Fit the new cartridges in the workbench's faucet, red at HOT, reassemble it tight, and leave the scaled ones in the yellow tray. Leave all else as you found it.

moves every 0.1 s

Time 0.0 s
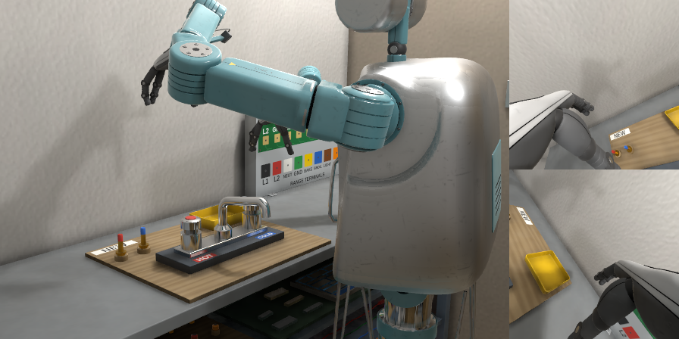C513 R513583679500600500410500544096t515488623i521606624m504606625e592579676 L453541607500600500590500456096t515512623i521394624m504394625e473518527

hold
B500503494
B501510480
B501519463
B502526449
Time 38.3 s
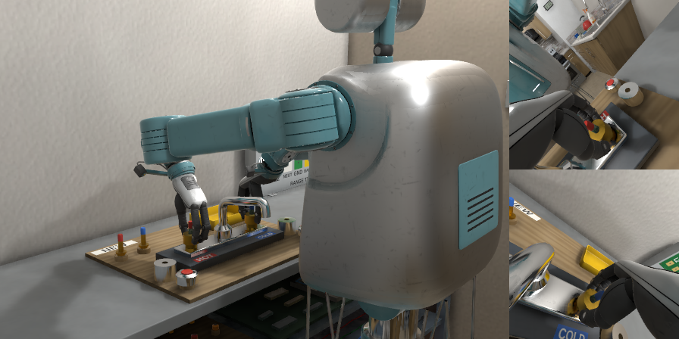C513 R499615624499600499450500586033t514522625i524569626m506570626e567571651 L465615587501600500438501579035t515480624i524430625m507431625e458552542

R500500500501520499500t502514497i499494499m500494498 L499500500500520501500t500491499i500502500m500502499
Rt502510498i499495499m500496499 Lt501485497i499505499m499505498
Rt501510498i499494499m500495499 Li499506499
Lt500487497i499507498m500507498
R500500500500492500500t501511498 L500500499500492500500t500490498i500506499m500506498
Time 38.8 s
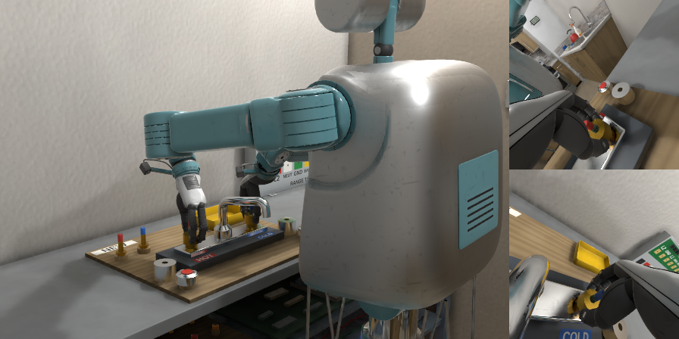C513 R499615624500600500465500594031t515523624i524569625m506569625e564573647 L464615587500600500452500588031t515477624i524431625m506432625e459550544

R500500500500475500500 L500500499500474500500
R500500500500458500500 L500500500500458500500i499505499e489504479
R500500500500448500500 L500500500500449500500t502488498i499505499
R500500500500444500500t500513497i499494498m500495498e538475528 L500500500500444500500t503486497m500506498
R500500500499443499500t500515497i499493498 L500500500500443500500t503485497i499507499m500507498
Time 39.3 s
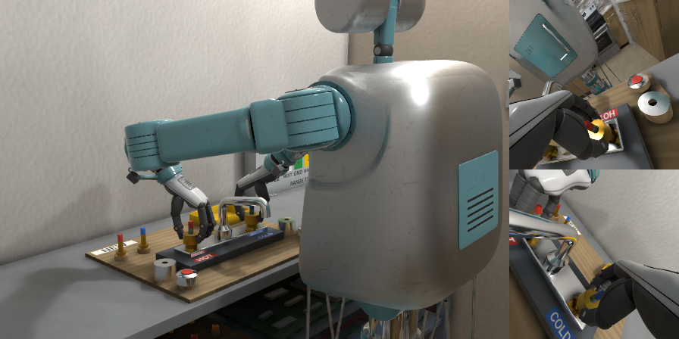C513 R499615624500600501412500547031t515523624i524568625m506568625e578565659 L464615587500600500406500534031t514477624i524431625m506432625e453552532

R501500500499445499500t500516496m500494498 L500500499501445500500t503484497e485502450
R501500500499450500500e514471513 L500500499501451500500i499507498
R501500500499455501500i499492498 L500500499500455499500
R501500500499459500500 L500501499500458499500
R500500500499461500500 L501500499501461500500
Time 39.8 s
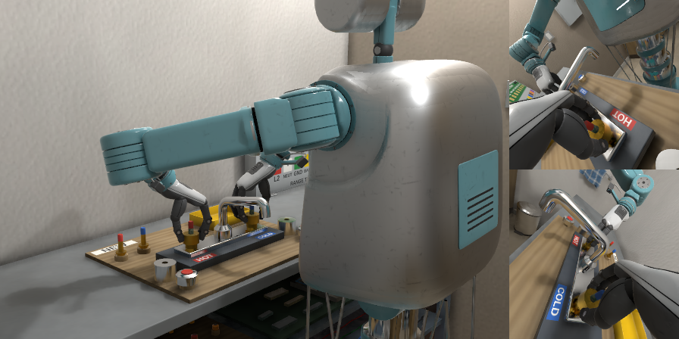C513 R499615624501600501407501462030t515524624i524569625m506569625e584551665 L464615587500600499414500449030t514477624i524431625m506432625e447553509

R500500501500462500500 L501501499501462500500e498492468
R500500501500462500500 L500501499500462500500t504485496m500508497
R500500500500461500500e479504492 L500501499500462500500
R500500500499461500500t500513497 L501501499500462500500
R500500500500461500500 L502501499500462500500e503508484
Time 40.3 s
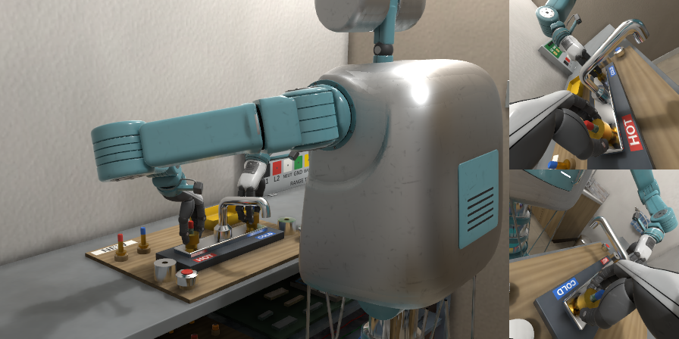C513 R499615624500600500460500409030t515524624i524569625m506569625e575552662 L464615587500600499473499404030t515476624i524431625m506432625e446548496

R500500500500460500500 L503501499500461500500e507526486
R500500500500458500500 L502501499500459500500e510536492
R500500500500454501500 L502501499500453500500
R500500500500449501500 L502500500501448500500
R500500500501445500500e455493465 L502500500501445501500t505486497i498508498
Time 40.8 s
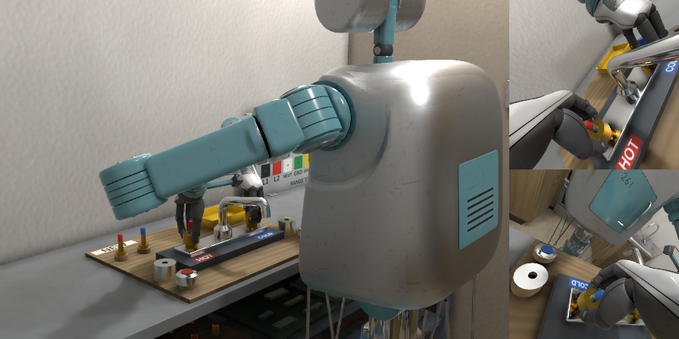C513 R499615624500600499541499409030t515524624i524569625m506569625e556554651 L464615587501600500553499415030t514476624i524431625m506432625e450562495

R500500500501444500500t499512498i499493499m500494498 L502500500500444501500t504488497i498507498m500507498
R500500500501447500500t500505499i500497499m500498499 L502500500500446500500t501495499i499503499m500503499
R500500500501453500500t500500499i500501500m500501500 L502500501500453500500t499500500i501500500m500499500
R500500500501483500500t500499500i500502500 L502500501500483501500t499501500i501499500
R500500500501519500500t500499500i500502500m500502500e508499510 L501500500499519501500t500501500i500498500m500498500e493490486
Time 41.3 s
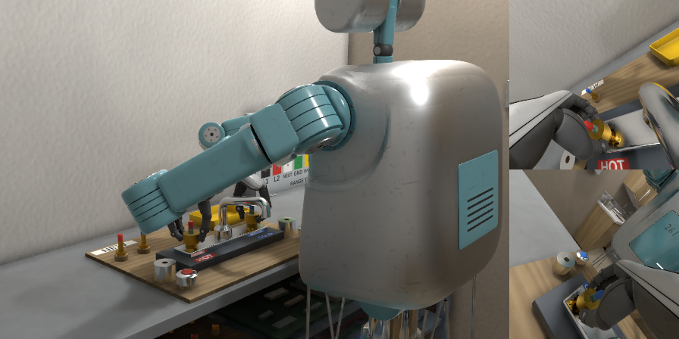C513 R499615624500600500587500450034t515522624i525571625m506570625e542551638 L464615587500600500593500463033t514478624i525429625m506430625e456574512

R500500501501544500500t500498500i500502500m500503500 L501500500499544501500t500502500i500498500m500498500
R500500501500553500500t500498500i500503500m500503500 L501500500500554500500t500503500i500497500m500498500
R501501501500557500500i500502500e541505537 L501500500500557500500i500498500e490472459
R501500500500557500500m500502500 L501500500500557499500t500501500
R500499500500553500500i499501500 L500499500500552499500e492471483
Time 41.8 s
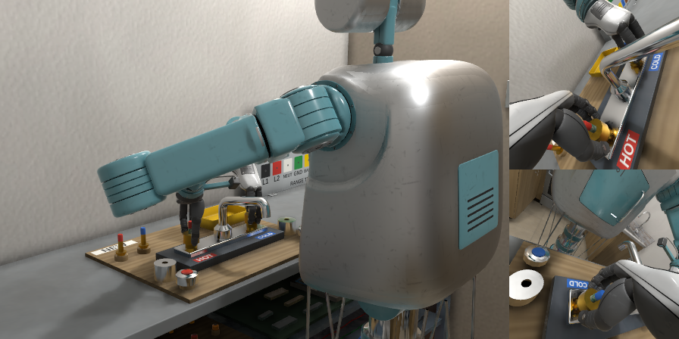C513 R499615624501600501509501400039t515520624i525574625m506574625e559553653 L465616586500600498522499403039t514481624i524426625m506427625e450561494

R500500500499546501500 L499499500501546499500
R500500500499542501500e536496520 L499499500501542499500
R500500500499541501500 L499500501501541500500
R500500500500541500500e527484514 L499500501501541500500m500499500
R501500500500540500500 L500500500500540500500t501500500
